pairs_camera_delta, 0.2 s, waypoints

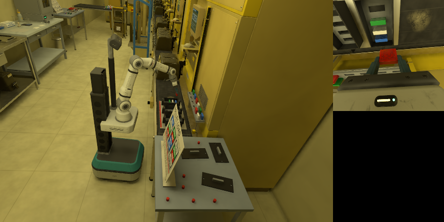R 107 -201 1947, 27 78 56, -6 -57 82, 50. Base. Camera 1048, 10 -82 -56

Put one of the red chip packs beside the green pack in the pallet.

position x=-52 y=+11 z=-11 rotation rx=-0.1 ry=-0.2 rz=+0.4 grip=-10 | base forward=+0 left=+0 turn_left=+0.0
